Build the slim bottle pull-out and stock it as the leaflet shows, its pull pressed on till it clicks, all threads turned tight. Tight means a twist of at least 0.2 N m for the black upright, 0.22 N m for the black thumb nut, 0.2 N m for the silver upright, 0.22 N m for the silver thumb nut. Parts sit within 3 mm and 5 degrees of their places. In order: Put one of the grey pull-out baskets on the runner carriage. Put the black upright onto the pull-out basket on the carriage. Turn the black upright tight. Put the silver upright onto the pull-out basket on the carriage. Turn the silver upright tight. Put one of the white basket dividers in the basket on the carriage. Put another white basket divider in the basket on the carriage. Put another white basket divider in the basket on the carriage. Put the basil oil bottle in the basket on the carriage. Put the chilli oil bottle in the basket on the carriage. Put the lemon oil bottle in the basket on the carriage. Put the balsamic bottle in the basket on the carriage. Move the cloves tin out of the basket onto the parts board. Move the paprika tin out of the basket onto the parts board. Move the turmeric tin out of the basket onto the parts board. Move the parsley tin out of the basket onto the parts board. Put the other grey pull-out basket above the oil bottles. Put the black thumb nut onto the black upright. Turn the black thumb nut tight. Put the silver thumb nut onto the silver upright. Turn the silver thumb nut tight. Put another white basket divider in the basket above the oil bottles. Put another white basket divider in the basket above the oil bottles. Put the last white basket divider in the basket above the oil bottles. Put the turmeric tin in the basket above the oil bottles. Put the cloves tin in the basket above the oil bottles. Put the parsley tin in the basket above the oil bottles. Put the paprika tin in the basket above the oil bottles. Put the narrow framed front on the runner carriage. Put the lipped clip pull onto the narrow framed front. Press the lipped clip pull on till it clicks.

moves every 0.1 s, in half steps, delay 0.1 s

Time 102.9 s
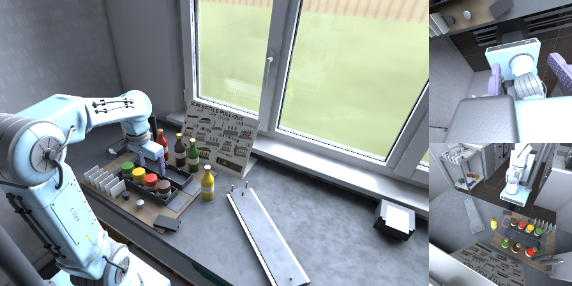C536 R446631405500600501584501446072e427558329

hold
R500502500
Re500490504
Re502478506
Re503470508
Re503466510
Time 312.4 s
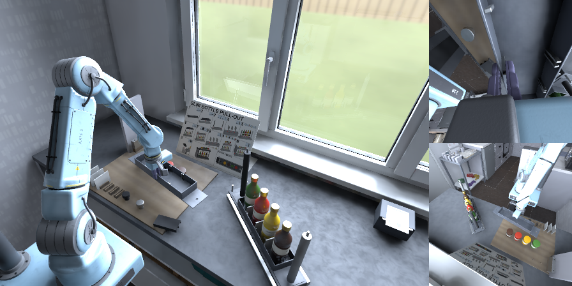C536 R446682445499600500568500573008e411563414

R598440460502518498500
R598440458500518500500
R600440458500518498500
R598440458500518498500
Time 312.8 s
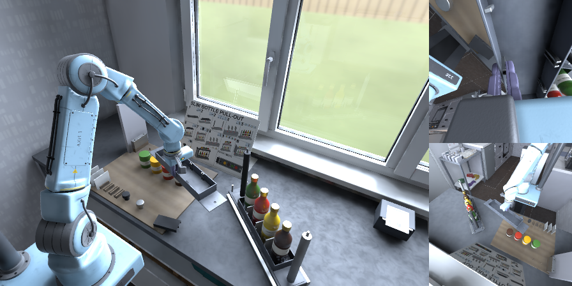C536 R467669436499600500578500562008e419559405

R596440460500520498500e532498482
R598440460500520498500e533502489
R600440460500518500500e539504489
R600440458500518500500e543508491
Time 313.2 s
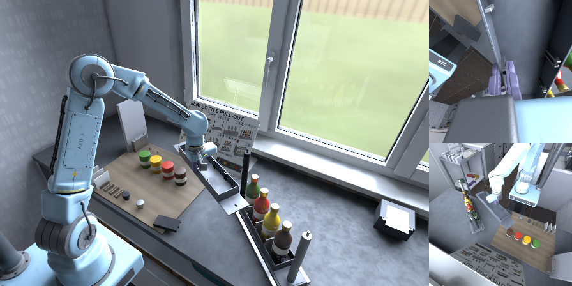C536 R486657427500600500586500552008e427558401

R598440458500518498500e545510494
R587444463500516498500e543510493
R581450466500516498500e544514496
R562462473500512498500e534512497
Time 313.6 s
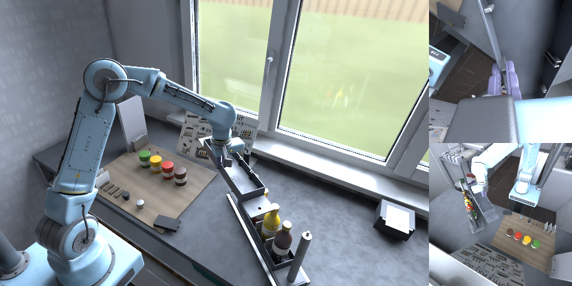C536 R510643417500600500592500538008e437560399

R539474483502508498500
R519484491
hold
hold
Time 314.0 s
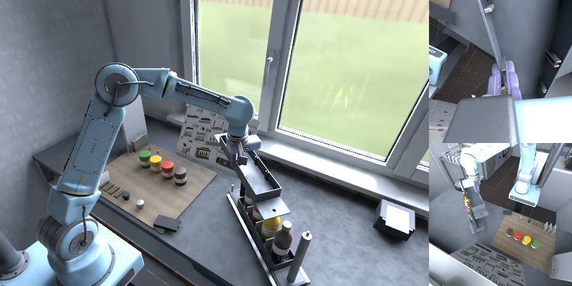C536 R520637413500600501595500532008e443562399

hold
R500498500
R500498500500500498500 B500491500
B500476500
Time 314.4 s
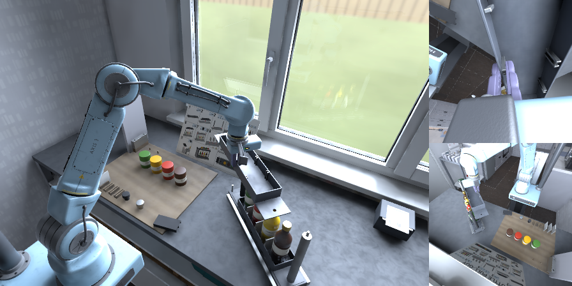C536 R520637413500600501595500532008e443562399

B500462500
B500454500
B500455500
B500462500
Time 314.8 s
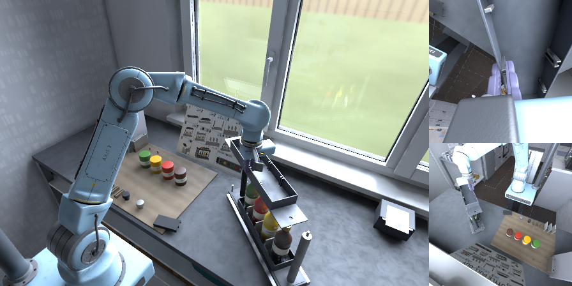C536 R532637405500600501595500532008e455562391

B501477500
hold
hold
hold
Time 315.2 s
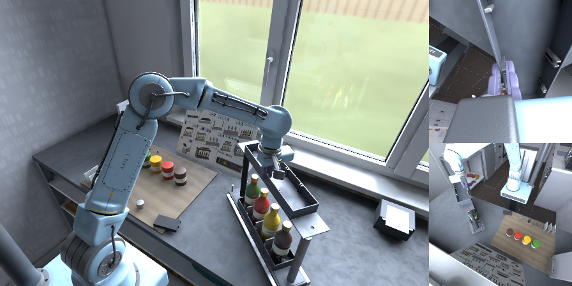C536 R542637399500600501595500532008e464562385

hold
hold
hold
hold
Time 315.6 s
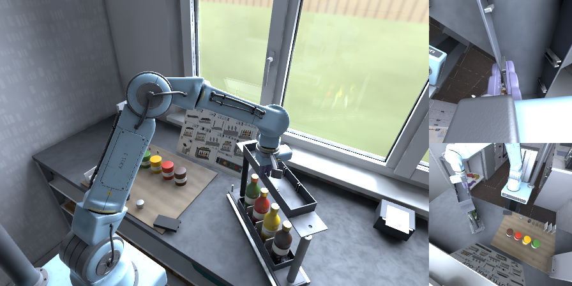C536 R541637399500600501595500532008e464562385

R500504500
R500508500
R500506500
hold
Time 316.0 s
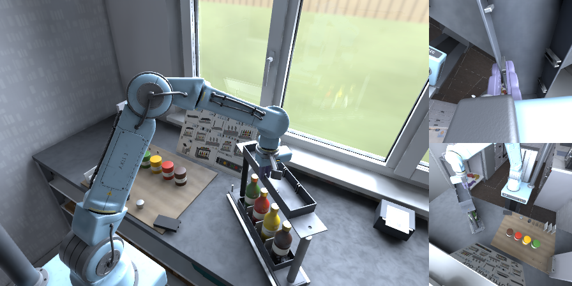C536 R541638399500600501595500532008e464562385

hold
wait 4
R500504498
R500510498
R500512498
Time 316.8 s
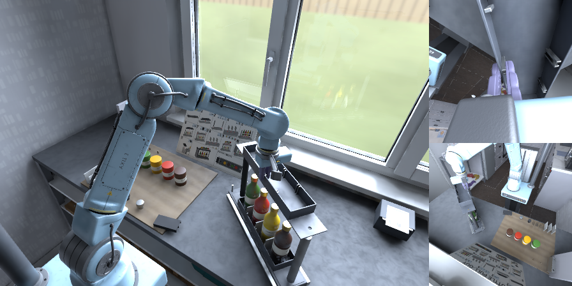C536 R541639399500600501595500532008e464562386

R500512498
R500514498
R500516500
R500516500
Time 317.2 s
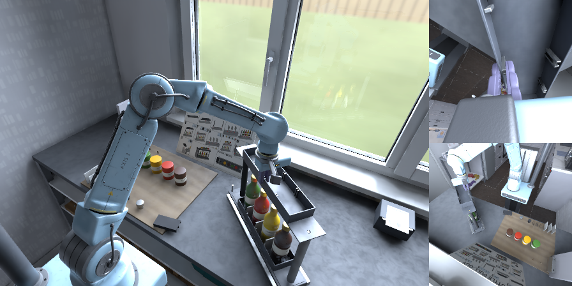C536 R541643399500600501595500532008e465563386

R500514500
R500508500
R500500500
hold
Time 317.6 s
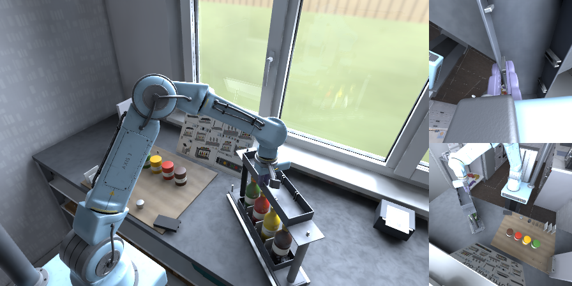C536 R541646399500600500595499532009e466564387

hold
R500500500500500500510
hold
hold
hold
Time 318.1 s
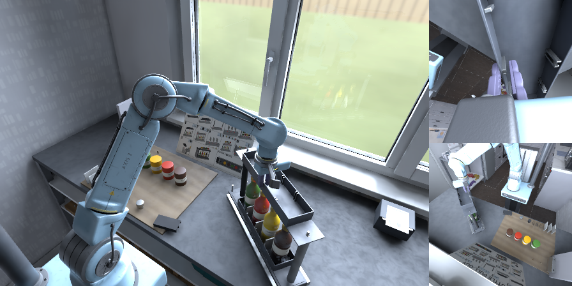C536 R541646399500600500595500532019e466564387

R500498500
R498484500
R492466499
R480446502500498500500
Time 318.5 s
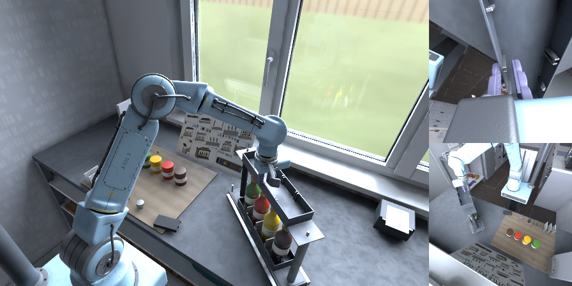C536 R541644399500600500595499532019e465564387

R465440509500494500500
R434478523500486500500e445472484
R403528530500480502500e439474491
R391554535500478502500e441478491
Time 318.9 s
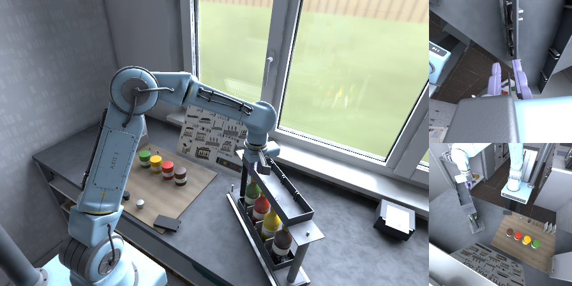C536 R529637402500600501592499539019e457558382

R393556534500478500500
R393558534500478500500
R391558535500480500500
R391558535500480500500
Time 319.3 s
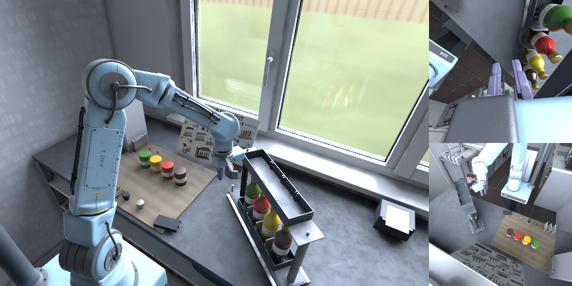C536 R505650410500600501584500554019e445554380

R395558534500478500500e463500511
R395558532500478502500e464504519
R393558534500480502500
R393558534500480500500
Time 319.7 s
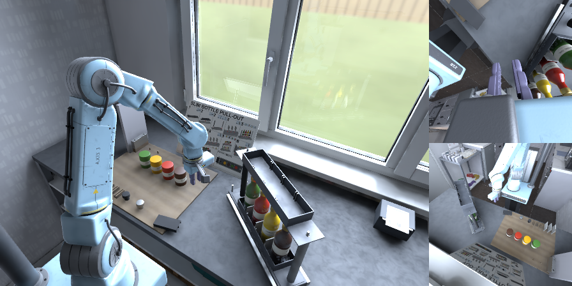C536 R485661416500600500576500565019e437553382

R395558534500478500500
R393558534500478500500
R395558534500480500500
R395558534500480500500e456526547
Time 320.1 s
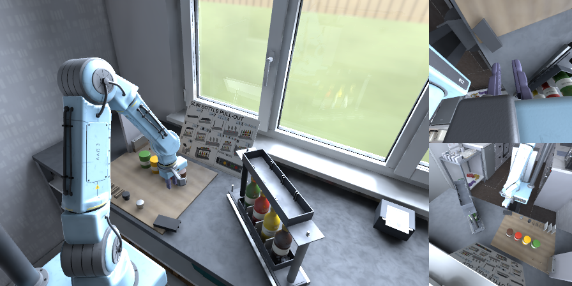C536 R458676425500600500563500578019e430556389

R395556534502480500500e452530546
R395556534502478500500e452534546
R395558534500478502500e450538548
R395558536500480502500
